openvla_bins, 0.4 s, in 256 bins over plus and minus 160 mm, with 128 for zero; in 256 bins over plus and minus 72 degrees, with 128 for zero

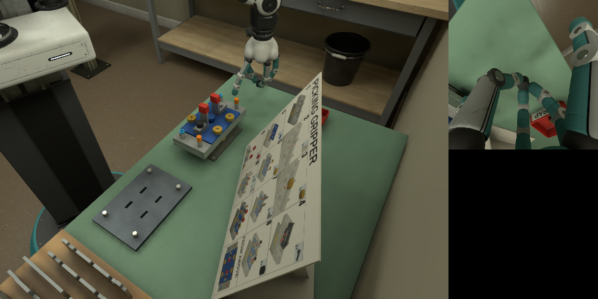R 111 -219 981, 2 68 73, 81 42 -41, 13, tips 0 -14 146, 93 -30 143, 9 12 146, -9 12 147, -92 -30 144. Base. Camera 636, -2 -68 -73

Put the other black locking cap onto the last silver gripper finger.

90 116 52 128 128 128 0 128 132 125 126 128 129 125 125 126 130 125 126 128 128 128 128 128 128
